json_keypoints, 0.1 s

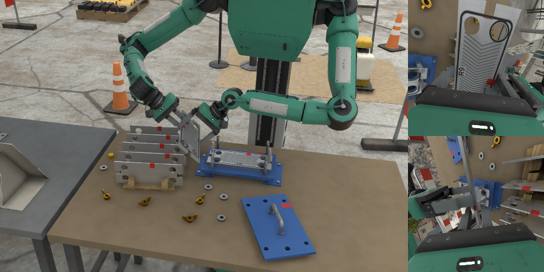R 432 -237 1089, -23 67 -71, 24 -67 -71, 22. L 454 -193 1068, 24 -66 -71, 24 -67 70, 99. Base. Camera 1679 280 1879, -80 -28 -53, -34 94 1
{"right": {"points": [460.4, -316.7, 1174.0, 427.1, -222.7, 1104.0, 437.4, -250.8, 1074.1]}, "left": {"points": [425.1, -114.0, 1153.8, 468.2, -233.2, 1110.3, 439.6, -153.2, 1026.5]}, "base": [0.0, 0.0, 0.000]}

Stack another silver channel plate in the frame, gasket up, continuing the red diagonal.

{"right": {"points": [464.6, -328.7, 1187.6, 430.4, -235.5, 1116.9, 440.9, -263.9, 1087.2]}, "left": {"points": [424.9, -113.9, 1154.3, 466.8, -229.9, 1107.4, 440.6, -156.6, 1030.4]}, "base": [-0.1, -0.2, 0.000]}
